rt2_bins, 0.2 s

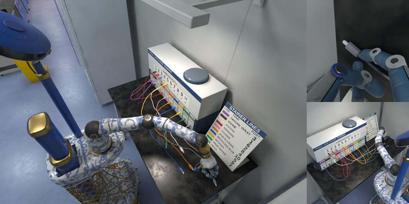R 581 -532 864, 7 -56 -82, 42 77 -48, 21, tips 0 28 101, 12 7 146, -12 7 147. Base. Camera 114 -739 1892, 31 64 -70, 88 -47 -3

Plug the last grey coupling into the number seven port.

0 127 127 122 128 128 128 218 128 128 129 128 128 128 128 128 128 128 128 128
